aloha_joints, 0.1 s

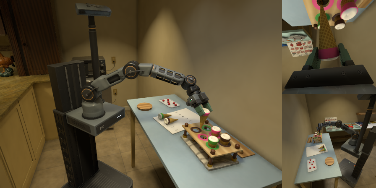R joints -24 54 53 -49 50 -105, 740 184 1111, 67 -33 -67, 44 90 0, 50. Torso joints 580. Base. Camera 862 -665 1522, -50 79 -37, 84 54 1
[-0.418, 0.941, 0.924, -0.852, 0.864, -1.827, 0.53, 0.580, 0.000, 0.000, 0.000]

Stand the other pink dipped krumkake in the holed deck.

[-0.398, 0.933, 1.009, -0.992, 0.712, -1.757, 0.48, 0.580, 0.000, 0.000, 0.000]
